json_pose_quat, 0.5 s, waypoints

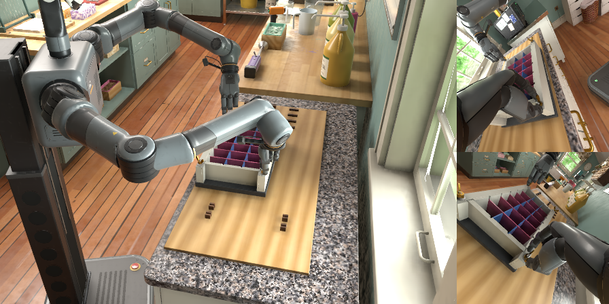R 632 -250 112, -1 -1 -100, 22 98 -1, 3, tips 15 32 123, 25 61 125, 6 44 75, -13 40 67. L 563 124 112, 1 1 -100, 7 100 1, 6, tips 21 -31 124, 25 -63 125, 6 -44 66, -13 -42 59. Base. Camera 375 -1301 874, 11 83 -55, 99 -13 0
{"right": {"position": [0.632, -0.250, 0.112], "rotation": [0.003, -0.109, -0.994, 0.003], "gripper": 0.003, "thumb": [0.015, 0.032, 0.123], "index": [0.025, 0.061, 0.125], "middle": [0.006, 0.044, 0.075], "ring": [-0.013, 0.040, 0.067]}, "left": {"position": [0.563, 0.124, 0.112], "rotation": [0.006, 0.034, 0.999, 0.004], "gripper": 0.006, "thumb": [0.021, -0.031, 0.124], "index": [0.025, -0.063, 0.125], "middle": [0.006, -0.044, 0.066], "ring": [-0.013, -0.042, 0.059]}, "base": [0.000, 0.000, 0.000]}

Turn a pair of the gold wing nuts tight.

{"right": {"position": [0.630, -0.253, 0.112], "rotation": [0.004, -0.425, -0.905, 0.000], "thumb": [0.018, 0.032, 0.123], "ring": [-0.013, 0.040, 0.066]}, "left": {"rotation": [0.006, 0.038, 0.999, 0.004], "gripper": 0.000, "thumb": [0.019, -0.042, 0.121], "index": [0.024, -0.052, 0.122], "middle": [0.006, -0.045, 0.065], "ring": [-0.013, -0.042, 0.058]}}
